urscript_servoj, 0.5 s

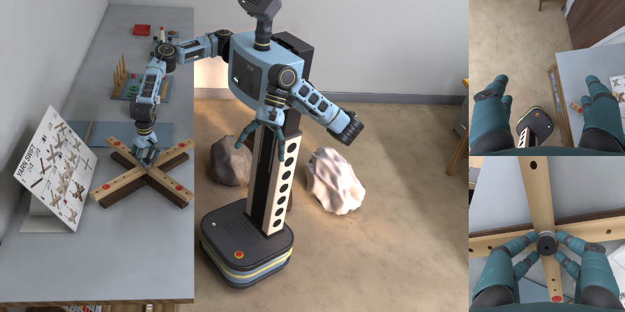R joints 88 7 -106 60 -83 75 -134, 549 -23 109, 0 0 -100, 99 11 0, 24, tips 18 -20 131, 19 20 131, -19 20 131, -19 -20 131. L joints 130 91 -89 114 -97 110 -23, 402 471 436, 42 24 -88, 73 -67 16, 112, tips 19 66 131, 19 -66 131, -19 -66 131, -19 66 131. Torso joints 755. Base. Camera 1076 1238 1196, -48 -63 -61, -83 56 7
servoj([1.5359, 0.1181, -1.8495, 1.0435, -1.4563, 1.3075, -2.3357]) # right
rq_move(200) # right
set_thumb([0.018, -0.020, 0.131]) # right
set_index([0.019, 0.020, 0.131]) # right
set_middle([-0.019, 0.020, 0.131]) # right
set_ring([-0.019, -0.020, 0.131]) # right
servoj([2.2666, 1.5863, -1.5478, 1.9951, -1.6964, 1.9136, -0.4027]) # left
rq_move(0) # left
set_thumb([0.019, 0.066, 0.131]) # left
set_index([0.019, -0.066, 0.131]) # left
set_middle([-0.019, -0.066, 0.131]) # left
set_ring([-0.019, 0.066, 0.131]) # left
set_torso([0.755])
set_base([0.000, 0.000, 0.0000])

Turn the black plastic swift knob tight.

servoj([1.5355, 0.1176, -1.8490, 1.0426, -1.4566, 1.3081, -2.3486]) # right
rq_move(221) # right
set_thumb([0.018, -0.014, 0.131]) # right
set_index([0.019, 0.015, 0.131]) # right
set_middle([-0.019, 0.015, 0.131]) # right
set_ring([-0.019, -0.015, 0.131]) # right
